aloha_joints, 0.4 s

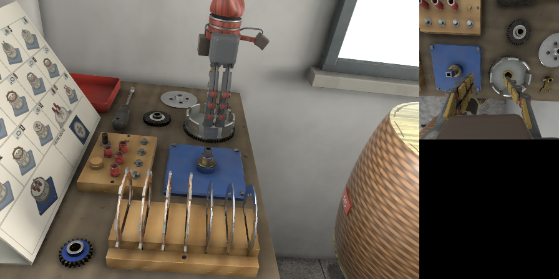R joints 12 14 34 101 1 30 -30, 519 -98 911, 0 1 -100, 30 -95 -1, 76. Torso joints 261. Base. Camera 432 551 1256, 11 -83 -55, -97 -20 12
[0.204, 0.248, 0.595, 1.769, 0.020, 0.524, -0.529, 0.58, 0.261, 0.000, 0.000, 0.000]

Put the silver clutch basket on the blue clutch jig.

[0.316, 0.329, 0.596, 1.694, 0.015, 0.516, -0.557, 0.98, 0.261, 0.000, 0.000, 0.000]
